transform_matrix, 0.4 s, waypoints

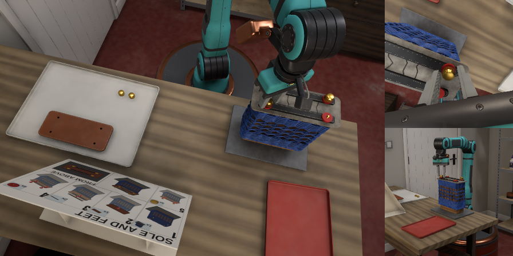R 484 105 272, 0 0 -100, 44 -90 0, 31. Base. Camera 823 -96 826, -41 2 -91, -6 100 5
matrix: 0.899 0.438 0.001 0.484 0.438 -0.899 -0.002 0.105 0.000 0.002 -1.000 0.272; gripper: 0.031
base: 0.000 0.000 0.000

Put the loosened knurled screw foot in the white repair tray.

matrix: 0.387 0.922 0.000 0.484 0.922 -0.387 -0.002 0.106 -0.002 0.000 -1.000 0.272; gripper: 0.000
